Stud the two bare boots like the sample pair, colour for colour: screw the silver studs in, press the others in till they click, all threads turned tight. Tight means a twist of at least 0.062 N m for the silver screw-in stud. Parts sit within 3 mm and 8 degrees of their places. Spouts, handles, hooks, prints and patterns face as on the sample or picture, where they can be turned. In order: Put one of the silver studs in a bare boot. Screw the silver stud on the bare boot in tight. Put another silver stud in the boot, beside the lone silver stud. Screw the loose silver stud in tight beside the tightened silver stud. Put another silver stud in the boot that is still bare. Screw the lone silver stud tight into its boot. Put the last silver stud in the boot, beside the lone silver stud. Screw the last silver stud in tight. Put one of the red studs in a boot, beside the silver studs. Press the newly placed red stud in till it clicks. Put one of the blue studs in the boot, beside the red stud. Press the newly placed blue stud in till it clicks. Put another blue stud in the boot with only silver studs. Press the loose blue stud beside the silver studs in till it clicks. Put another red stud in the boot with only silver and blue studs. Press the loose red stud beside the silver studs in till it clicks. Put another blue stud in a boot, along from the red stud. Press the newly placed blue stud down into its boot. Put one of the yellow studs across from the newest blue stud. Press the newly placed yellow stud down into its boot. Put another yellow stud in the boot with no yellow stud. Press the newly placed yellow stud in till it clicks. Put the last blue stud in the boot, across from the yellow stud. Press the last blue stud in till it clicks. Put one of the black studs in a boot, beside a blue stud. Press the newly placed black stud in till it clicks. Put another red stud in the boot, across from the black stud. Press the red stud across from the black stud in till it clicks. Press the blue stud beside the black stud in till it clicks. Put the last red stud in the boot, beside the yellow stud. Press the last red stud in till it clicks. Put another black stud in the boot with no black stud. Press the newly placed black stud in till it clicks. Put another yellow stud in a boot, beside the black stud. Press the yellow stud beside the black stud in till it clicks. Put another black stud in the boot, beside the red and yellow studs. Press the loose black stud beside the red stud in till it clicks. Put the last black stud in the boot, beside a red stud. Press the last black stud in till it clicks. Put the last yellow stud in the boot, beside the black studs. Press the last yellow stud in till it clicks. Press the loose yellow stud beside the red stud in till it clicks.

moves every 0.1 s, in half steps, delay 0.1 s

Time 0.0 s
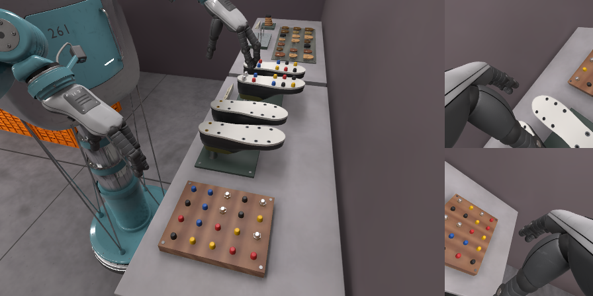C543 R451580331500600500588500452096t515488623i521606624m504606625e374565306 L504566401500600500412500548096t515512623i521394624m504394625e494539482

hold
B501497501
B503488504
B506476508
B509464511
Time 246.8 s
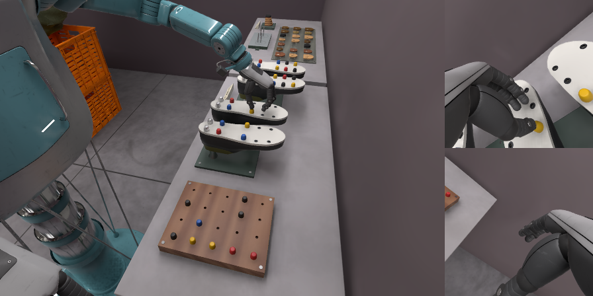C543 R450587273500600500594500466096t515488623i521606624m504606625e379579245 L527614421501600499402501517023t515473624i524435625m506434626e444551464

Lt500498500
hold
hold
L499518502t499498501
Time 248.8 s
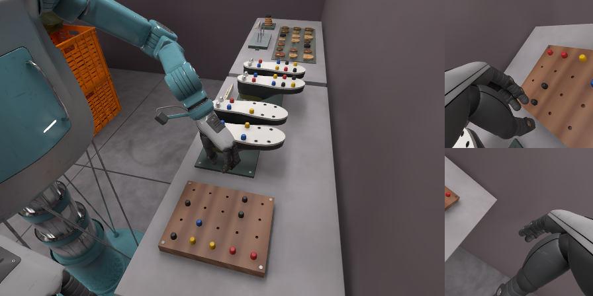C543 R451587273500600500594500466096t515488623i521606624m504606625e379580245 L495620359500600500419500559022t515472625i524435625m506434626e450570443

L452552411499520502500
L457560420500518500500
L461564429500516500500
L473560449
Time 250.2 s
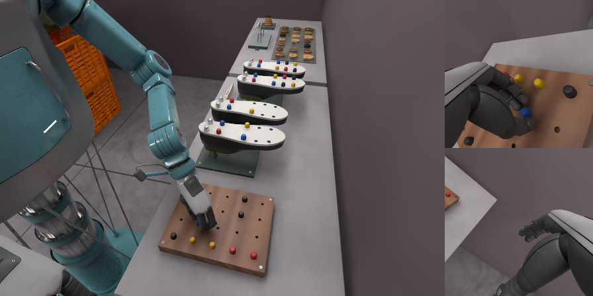C543 R451587273500600500594500466096t515488623i521606624m504606625e379580245 L483643335500600500430500572020t515470625i524436625m506435626e446584422

Lt500494499i500505500m500506499
Lt500494499i500505500m500506499
Lt500497499i500501499m500501499
Lt500493498i499502499m500502499
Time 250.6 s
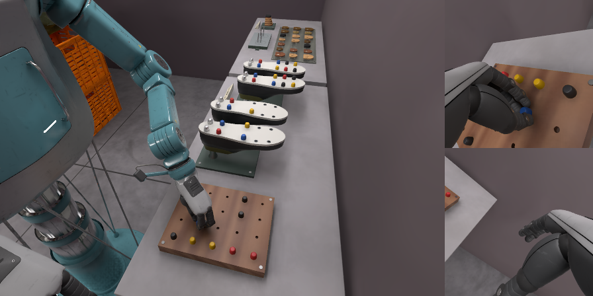C543 R451587273500600500594500466096t515488623i521606624m504606625e379580245 L483643335500600500430500572008t515465625i524442626m506442626e446584422

Lt501491497m500503498
Li499503499m500504498
Li499504499
L500492500
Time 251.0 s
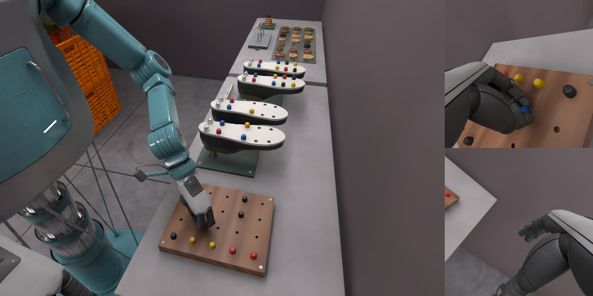C543 R451587273500600500594500466096t515488623i521606624m504606625e379580245 L483643335500600500430500572008t515464624i524441626m506441625e446584422

L501480503
L506464510
L511452522
L519440542500496500500
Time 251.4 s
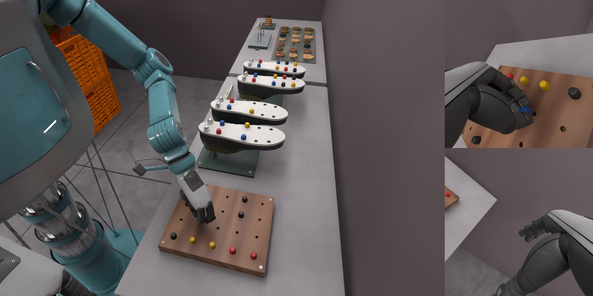C543 R451587273500600500594500466096t515488623i521606624m504606625e379580245 L484638336500600500430500572008t515464624i524441626m506441625e447583423

L528434562500492500500e516462559
L534434577500488500500e514454567
L537438583500486500500
L537444588500484500500
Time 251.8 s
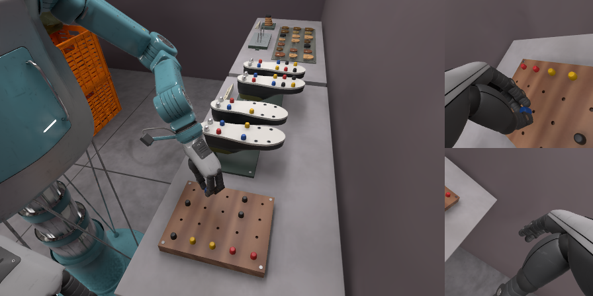C543 R451587273500600500594500466096t515488623i521606624m504606625e379579245 L489624350500600500426500567008t515464624i524441626m506441625e450576435

L541450590500482500500
L541456592500480500500
L540462594502480501500
L542466595501480503500
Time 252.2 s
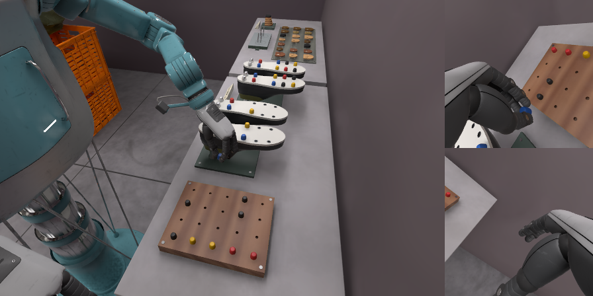C543 R451587273500600500594500466096t515488623i521606624m504606625e379579245 L498614369501600500417501556008t515464624i524441626m506441625e449566449

L544468596500480500500
L543472598500478500500
L542478600500478500500
L544482601500478500500
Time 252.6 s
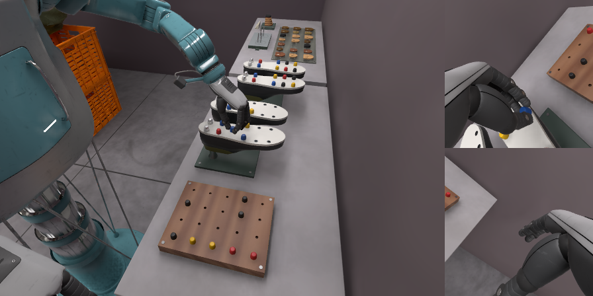C543 R451587273500600500594500466096t515488623i521606624m504606625e379579245 L507607392500600500409500541008t515464624i524441626m506441625e444552463

L544486601502480501500
L545490599502480501500
L547496600501480498500t500493498
L546504601501480498500
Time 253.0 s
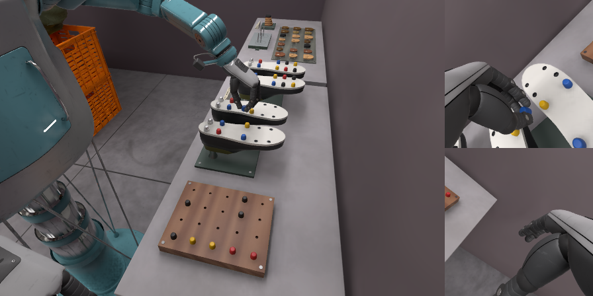C543 R451587273500600500594500466096t515488623i521606624m504606625e379579245 L516605411500600500404500529008t515464624i524441626m506441625e441545468

L542510600500482500500
L537518588500482500500
L530524571500484500500
L519528544500486500500
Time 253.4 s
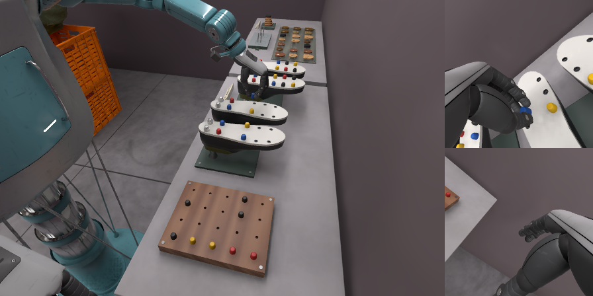C543 R451587273500600500594500466096t515488623i521606624m504606625e379579245 L524608431500600500401500516008t515464624i524441626m506441625e439541470

L510524524500488500500e505506496
L504514509
hold
hold
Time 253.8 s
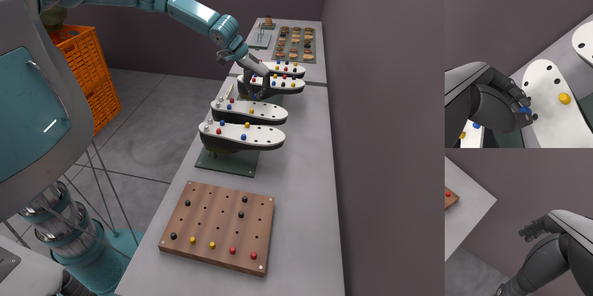C543 R451587273500600500594500466096t515488623i521606624m504606625e379579245 L526612435500600500400500509008t515464624i524441626m506441625e440542470

hold
L500512500
L499522502
L497522501
L498516499
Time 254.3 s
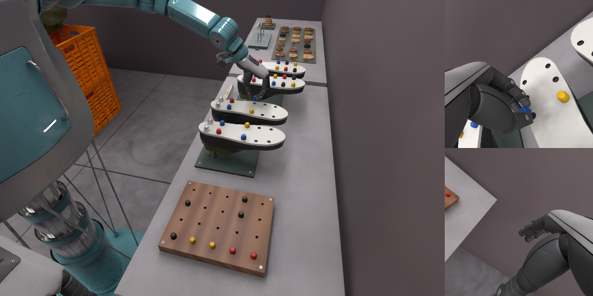C543 R451587273500600500594500466096t515488623i521606624m504606625e379579245 L526614435500600500400500509008t515464624i524441626m506441625e440543469

L500514500
L500512500
hold
hold
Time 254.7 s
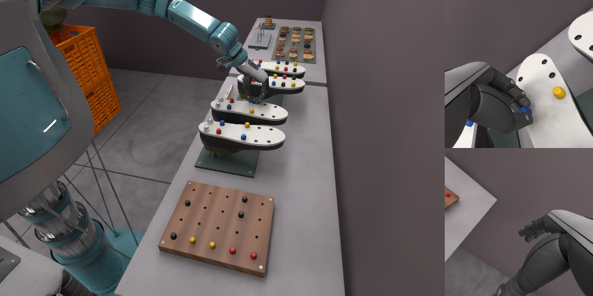C543 R451587273500600500594500466096t515488623i521606624m504606625e379579245 L526617435500600500400500510008t515464624i524441626m506442625e440545469

Lt500495499i500503499m500503499
Lt500498500i500501500m500501500
Lt500501500i500499500m500499500
Li500498500m500499500
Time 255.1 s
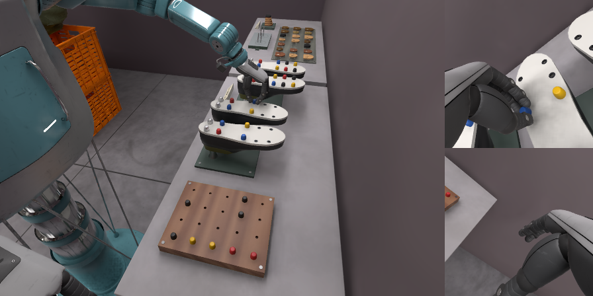C543 R451587273500600500594500466096t515488623i521606624m504606625e379579245 L526617435500600500400500510008t515465625i524442626m506441625e440545469

Lt500502500i500498500m500498500
Lt500502500i500497500m500497500
Lt500506500i500494500m500494500
Lt500508500i500495500
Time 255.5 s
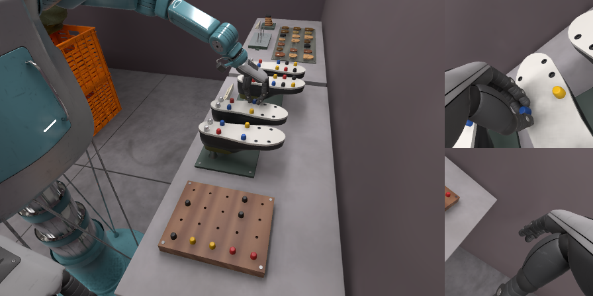C543 R451587273500600500594500466096t515488623i521606624m504606625e379579245 L526617435500600500400500510012t515466625i524439626m506439625e440545469

Li500497500m500497500
Lt500506499
L500498500
L500488500t500501500
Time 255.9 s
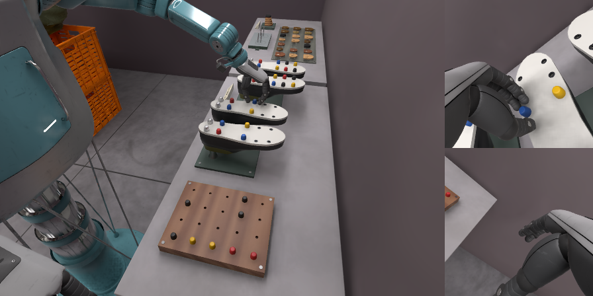C543 R451587273500600500594500466096t515488623i521606624m504606625e379579245 L525617435500600500400500510025t515474624i524435626m506434625e440545469

L503476499t500498501
L510474498t500497501
L517480498t500497500
L524492497
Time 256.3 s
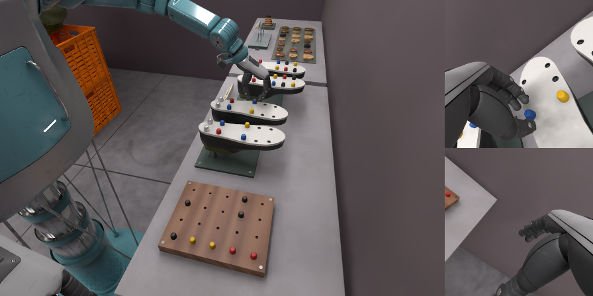C543 R451587273500600500594500466096t515488623i521606624m504606625e379579245 L526613435500600500400500510024t515473625i524434626m506434625e440543469

L526502498
L516516500
L504526502
L498530504
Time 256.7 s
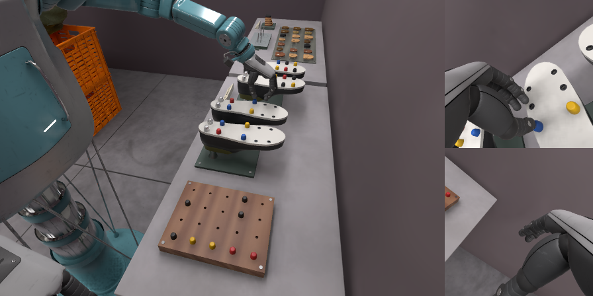C543 R451587273500600500594500466096t515488623i521606624m504606625e379579245 L531613435500600500400500510022t515472624i524434626m506434625e443546467

L495540504
L494542506502500501500
Lt500501501
Lt499502501
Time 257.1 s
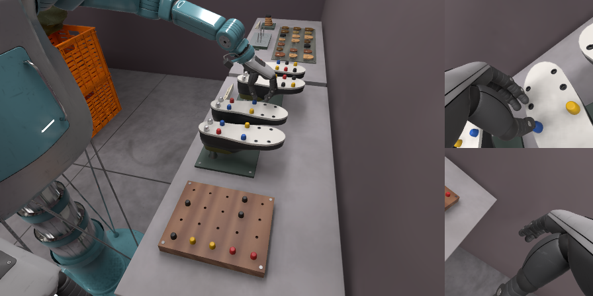C543 R450587273500600500594500466096t515488623i521606624m504606625e379579245 L531614435501600499400501509021t516471624i524434626m506434625e443547466

hold
hold
L499518502
L499498497t498503502
L498476483
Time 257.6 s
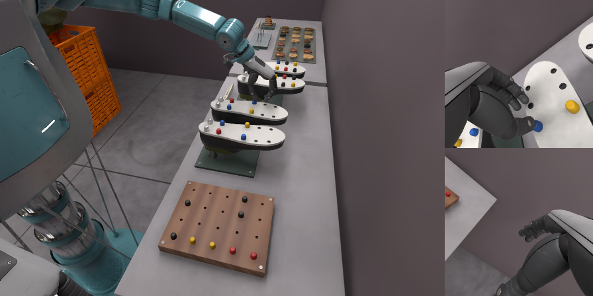C543 R450587273500600500594500466096t515488623i521606624m504606625e379580245 L531614435499600499400500510020t516470623i524434626m506434625e443547466

L493456462
L485452435501504498500t501500500
L480464410500510500500t501498499
L478478397500514500500
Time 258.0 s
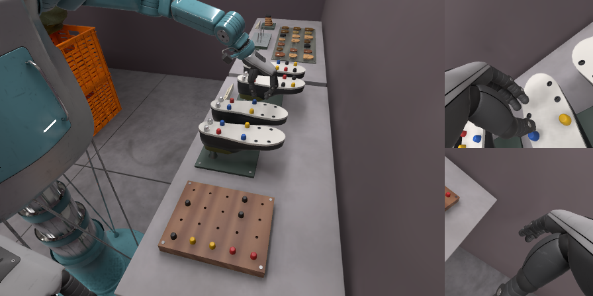C543 R451587273500600500594500466096t515488623i521606624m504606625e379579245 L529607427500600500401500510024t514473625i524434626m506434625e443546466

L477488395500516500500
L475498394500518500500
L477506395500520500500e527530462
L477516395500520500500
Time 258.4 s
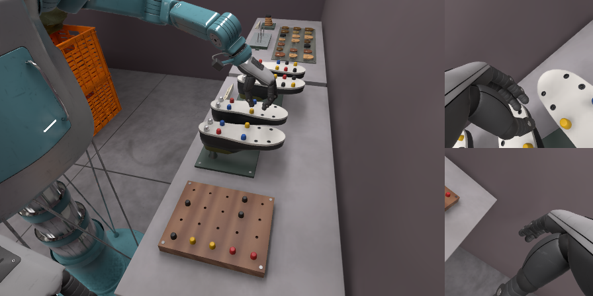C543 R451587273500600500594500466096t515488623i521606624m504606625e379579245 L525604406500600500402500522022t515471624i524434626m506434625e447551461

L477524395500520500500
L476532396497520501500
L478538402498520499500
L480548406500522500500
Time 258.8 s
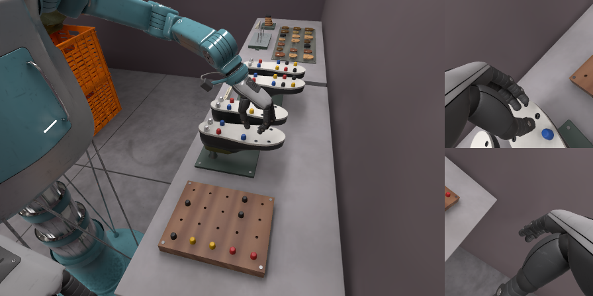C543 R451587273500600500594500466096t515488623i521606624m504606625e379580245 L520608383500600500407500536022t515471624i524434626m506434625e453559451

L480558410500520500500
L481568417500518500500
L481576424500516500500
L486580438500514500500
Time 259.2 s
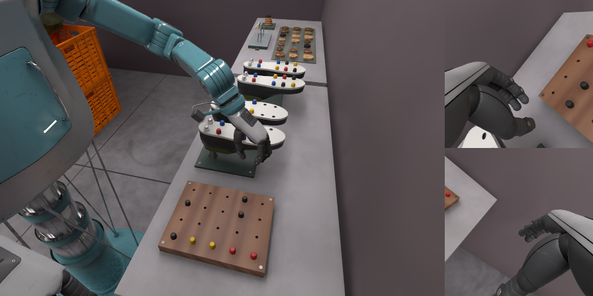C543 R451587273500600500594500466096t515488623i521606624m504606625e379580245 L516620364500600500413500549022t515471624i524434626m506434625e455568438

L488580450498512499500
L494570469498508499500
L497556485
L498540495e497508485
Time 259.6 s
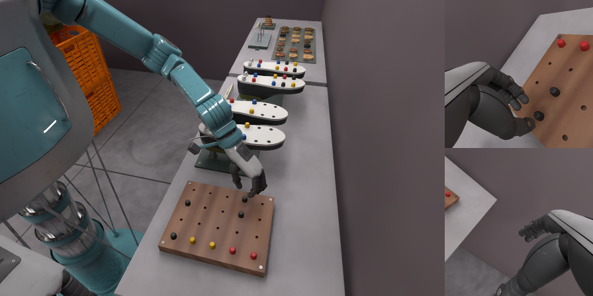C543 R451587273500600500594500466096t515488623i521606624m504606625e379580245 L514636353500600500417500556022t515471624i524434626m506434625e454575427

L498530499
L500514500
hold
hold
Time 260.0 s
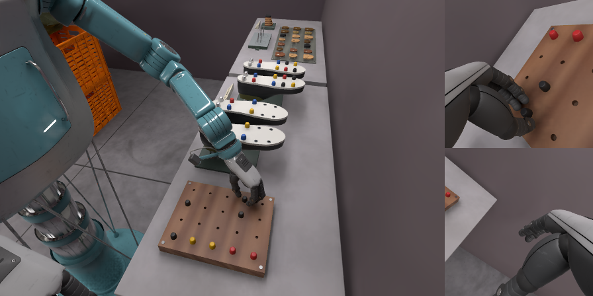C543 R451587273500600500594500466096t515488623i521606624m504606625e379579245 L513643353500600500417500556022t515471624i524434626m506434625e453577425

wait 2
L502504501t500495500i500506500m500505500
hold
L500504500t500495500i500506500m500505500
L500502500t500495500i500506500m500506500
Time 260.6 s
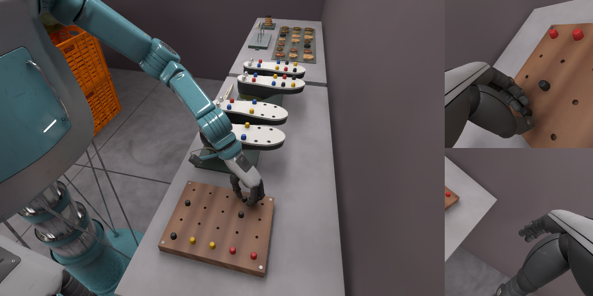C543 R451587273500600500594500466096t515488623i521606624m504606625e379579245 L514643353500600500417500556015t515468625i524439626m506438626e453577425

Lt500495500i500506500m500506500
Lt500494500i500507500m500506500
Lt501496499i499503499m500501499
Lt501492497i499503498m500502498
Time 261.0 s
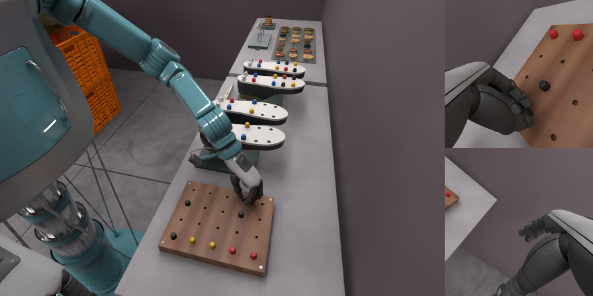C543 R451587273500600500594500466096t515488623i521606624m504606625e379579245 L514643353500600500417500556009t515467626i525444627m506443626e453577425

Lt501491497
L500502500t501489497i499505498m500504498
L500494500
L502482501
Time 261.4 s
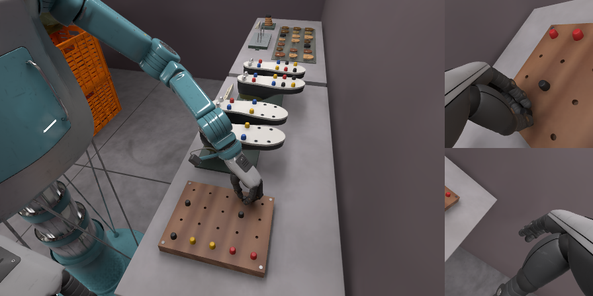C543 R451587273500600500594500466096t515488623i521606624m504606625e379580245 L513643353500600500417500556008t515466625i525444626m507443625e453577425

L503464506
L504446514
L509428530500496500500
L512416545500494500500
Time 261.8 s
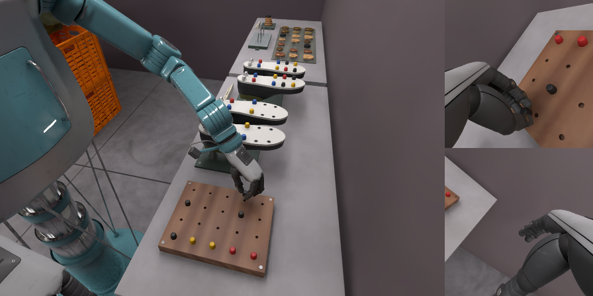C543 R451587273500600500594500466096t515488623i521606624m504606625e379580245 L514634355500600500417500556007t515465625i525444626m507443625e455573430

L515412556500490500500
L520416565500488500500
L521424575501488503500
L522438582501488503500e498452558
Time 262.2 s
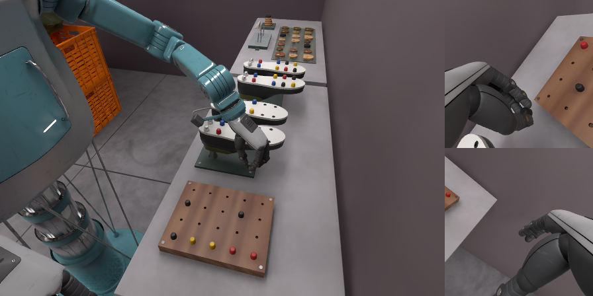C543 R451587273500600500594500466096t515488623i521606624m504606625e379579245 L517618365501600500414501550007t515465625i525444626m507443625e455567439

L523460580500486500500e493460551
L522484573500486500500
L514506550500490500500
L508518527500492500500
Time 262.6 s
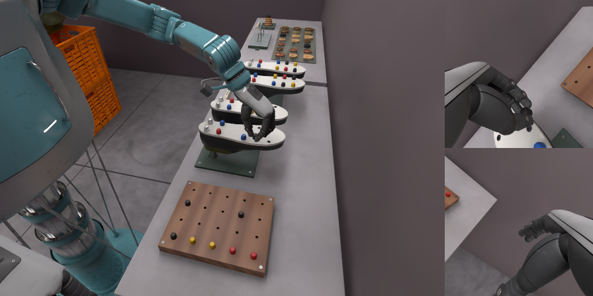C543 R451587273500600500594500466096t515488623i521606624m504606625e379580245 L521609382500600500409500542007t515465625i525444626m507443625e454559450

L503514511
hold
hold
Lt502491498
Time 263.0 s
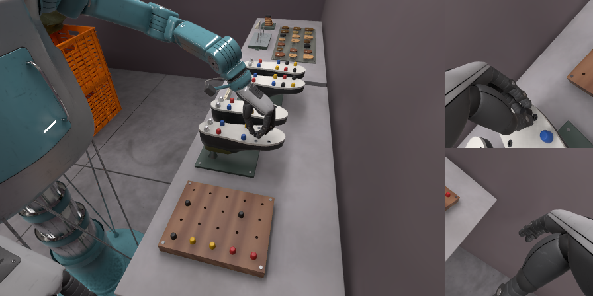C543 R451587273500600500594500466096t515488623i521606624m504606625e379580245 L522612386500600500408500539007t515465625i525444626m507443625e453559451

hold
L500506500
L502516501
L502522501
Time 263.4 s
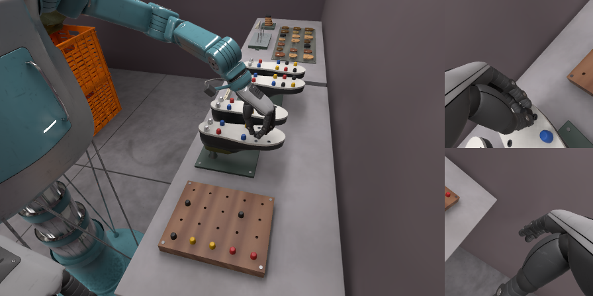C543 R451587273500600500594500466096t515488623i521606624m504606625e379580245 L523613386500600500408500539007t515466625i525444626m507443625e453559451

L500520500
L498514499
L500512500
L500510500
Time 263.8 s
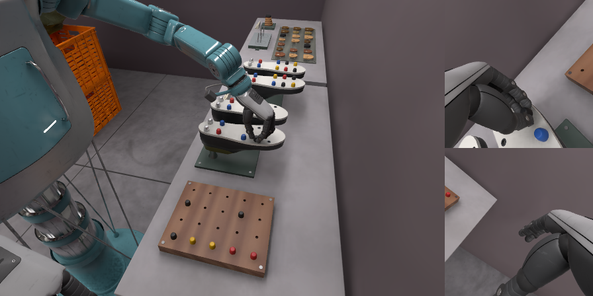C543 R451587273500600500594500466096t515488623i521606624m504606625e379580245 L523616386500600500408500539007t515466625i525444626m507443625e452561450

hold
Lm499504499
Lt502490497
hold
Lt502493498i499504499m500503499
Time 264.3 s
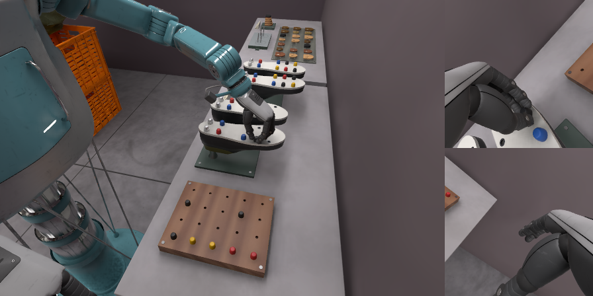C543 R451587273500600500594500466096t515488623i521606624m504606625e379580245 L523617386500600500408500539007t515466625i525444626m506443626e452561450

Lt500498500i500501500m500501500
Lt500501500i500499500m500499500
Lt500501500i500499500m500498500
Lt500502500i500498500m500498500
Lt500502500i500497500m500497500
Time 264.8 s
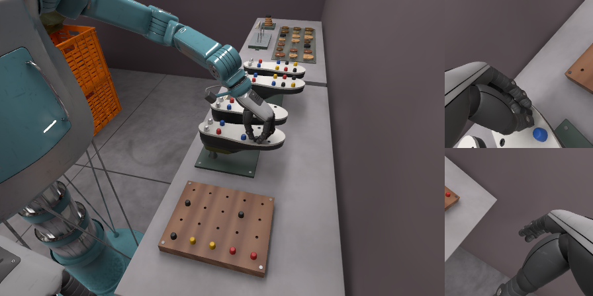C543 R451587273500600500594500466096t515488623i521606624m504606625e379580245 L523617386500600500408500539010t515467625i525442626m506442626e452561450

Lt500506500i500493500m500495500
Lt500508499i499493499m500494499
hold
Lt500506499m500497500
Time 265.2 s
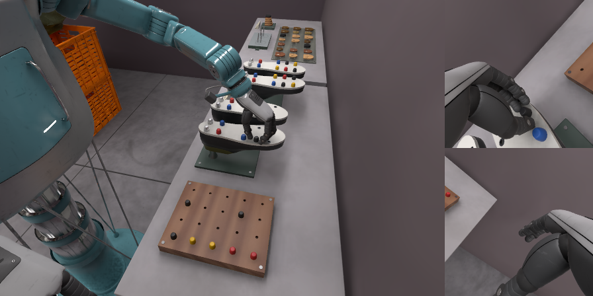C543 R451587273500600500594500466096t515488623i521606624m504606625e379580245 L523617386500600500408500539021t515472624i524436625m506436625e452561450

L500498500
L500488500t501502500
L500476500t501501501
L506472497t501496500i499502500m500502499
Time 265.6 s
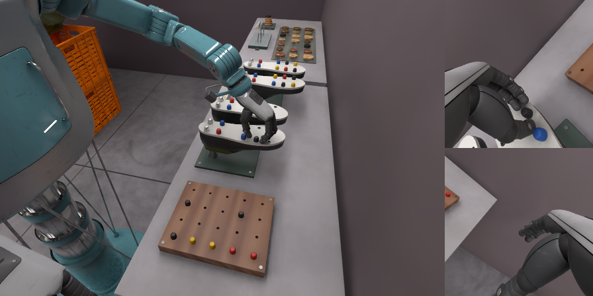C543 R451587273500600500594500466096t515488623i521606624m504606625e379580245 L523616386500600500408500539025t515474624i524434625m506435625e452561450

L514478494t500493499m500503499
L521490491t500499500i500500501m500499500
L524502490t499500500i501500500m500500501
L514516494t500501501i501499500m500498501
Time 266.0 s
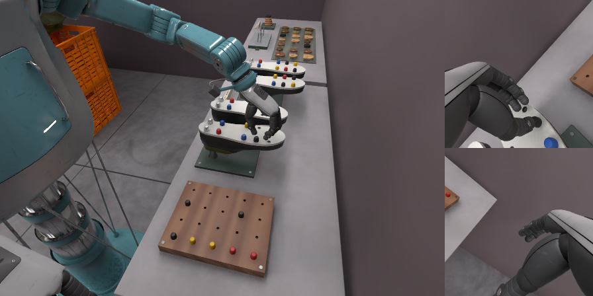C543 R451587273500600500594500466096t515488623i521606624m504606625e379580245 L526612384500600500408500539021t515471624i524435626m506435625e455560448

L504526500
L500530504i500499500
L498540508
L498542508t499501501
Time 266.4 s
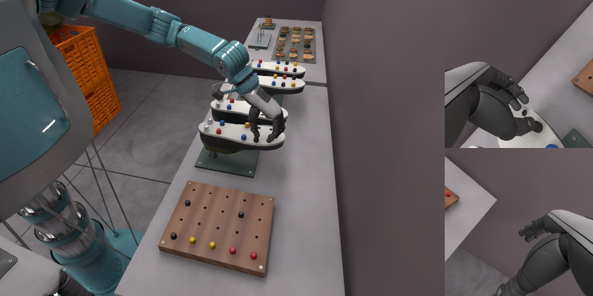C543 R450587273500600500594500466096t515488623i521606624m504606625e379580245 L527614384501600499408501539021t516471624i524435625m506434626e455561447

hold
Lt498502501
hold
hold
L498520504
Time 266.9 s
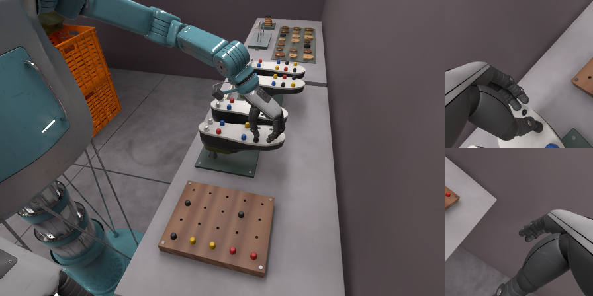C543 R450587273500600500594500466096t515488623i521606624m504606625e379580245 L527614384500600499408500539022t516471624i524435625m506434626e455561446

L499500497t497502502
L495482484
L487472466t498503501
L477480438501504498500t501500499
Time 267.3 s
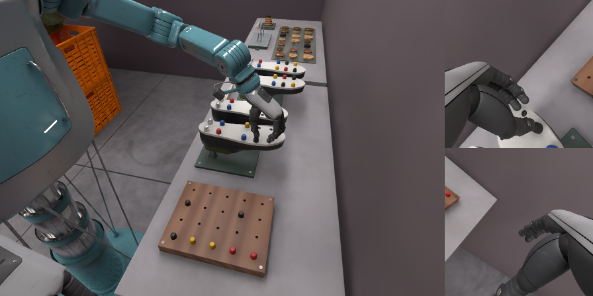C543 R451587273500600500594500466096t515488623i521606624m504606625e380580245 L527612382499600500408499539024t514473626i524435625m506434626e456561445

L469502413500510500500t501499499e516516457
L465520400500516500500t501499499e516522445
L464530397500520500500e511526440
L464534397500522500500
